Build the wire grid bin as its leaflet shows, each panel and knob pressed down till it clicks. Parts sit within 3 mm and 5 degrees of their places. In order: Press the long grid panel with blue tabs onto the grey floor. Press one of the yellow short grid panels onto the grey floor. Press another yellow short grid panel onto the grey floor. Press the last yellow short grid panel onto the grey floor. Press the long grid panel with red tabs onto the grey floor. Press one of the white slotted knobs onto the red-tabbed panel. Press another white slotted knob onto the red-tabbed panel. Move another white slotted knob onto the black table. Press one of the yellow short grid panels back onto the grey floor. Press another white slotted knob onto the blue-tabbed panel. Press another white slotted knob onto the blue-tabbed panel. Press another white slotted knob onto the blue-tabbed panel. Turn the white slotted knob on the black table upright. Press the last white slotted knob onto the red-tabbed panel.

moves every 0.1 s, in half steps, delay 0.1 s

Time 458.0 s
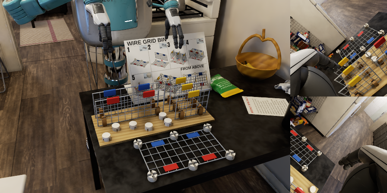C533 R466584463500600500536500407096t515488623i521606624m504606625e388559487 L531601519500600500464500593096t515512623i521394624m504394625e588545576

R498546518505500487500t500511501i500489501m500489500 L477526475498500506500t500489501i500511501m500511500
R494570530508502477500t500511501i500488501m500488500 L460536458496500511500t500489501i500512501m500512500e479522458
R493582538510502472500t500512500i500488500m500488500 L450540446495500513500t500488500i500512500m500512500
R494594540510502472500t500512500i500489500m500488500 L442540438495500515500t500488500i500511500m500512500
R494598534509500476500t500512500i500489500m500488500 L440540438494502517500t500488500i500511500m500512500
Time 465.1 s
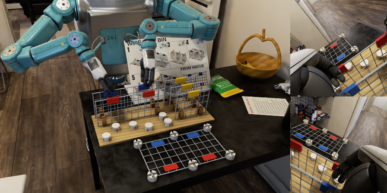C533 R466633470533593518536505407022t515528624i521565625m504566625e371609488 L501633483482598499466494594021t515471624i521435625m504435626e571589531

R500524500t500504500i500495500m500496500 L500524500t500496500i500505500m500505500
R500520500i500495500m500496500 L500522500t500496500i500505500m500506500
R500512500t500504500i500494500m500496500 Lt500495500i500506500m500506500
R500506500t500504500m500496500 L500504500
Rt500504500m500496500 Lt500496499i500503499m500501499
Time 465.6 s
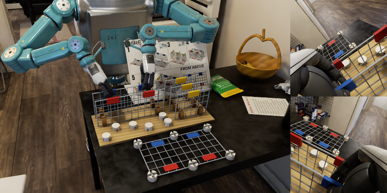C533 R466638470533593518537505407011t515533624i521557626m504561625e370611489 L501638483482598499466494594008t515465625i521443626m504443626e571592532

Rt500504500m500496500 Lt501488496i500506497m500502498
Rt501513495i499490496m500497498 Lt502484494i499509496m500504497
Rt503526488i499482491m500493496 L501500498t502483493i499510496m500505497
Rt503529486i499480490m500493496 Lt503479491i499513495m500507497
Rt503526488i498482491m500495497 Lt503477490i499514494
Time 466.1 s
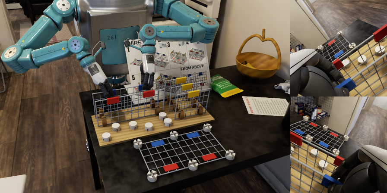C533 R466638470533593518536505407002t516537624i523554625m504555623e370611490 L501638483482598499466494594003t515463624i521445625m504444624e571592532

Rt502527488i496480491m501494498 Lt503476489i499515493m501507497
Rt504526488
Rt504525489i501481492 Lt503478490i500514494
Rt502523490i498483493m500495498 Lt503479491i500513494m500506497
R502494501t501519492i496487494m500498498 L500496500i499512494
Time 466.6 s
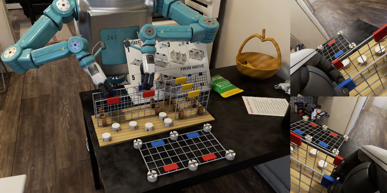C533 R466638470533593518536505407002t517537624i525554625m505555624e369611490 L501638483482598499466494594003t515463623i521446624m505445624e571592532

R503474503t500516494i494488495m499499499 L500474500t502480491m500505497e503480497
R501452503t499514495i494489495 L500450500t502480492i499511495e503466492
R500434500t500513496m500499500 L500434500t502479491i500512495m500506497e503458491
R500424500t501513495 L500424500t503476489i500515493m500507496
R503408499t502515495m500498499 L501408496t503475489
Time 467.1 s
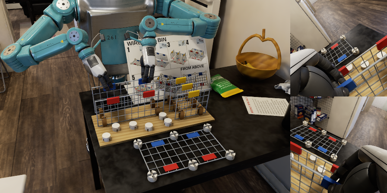C533 R466628470533593518536505407003t515537624i521555625m504556624e371608487 L501628483482598499466495594003t515462623i521445624m504444624e571587530

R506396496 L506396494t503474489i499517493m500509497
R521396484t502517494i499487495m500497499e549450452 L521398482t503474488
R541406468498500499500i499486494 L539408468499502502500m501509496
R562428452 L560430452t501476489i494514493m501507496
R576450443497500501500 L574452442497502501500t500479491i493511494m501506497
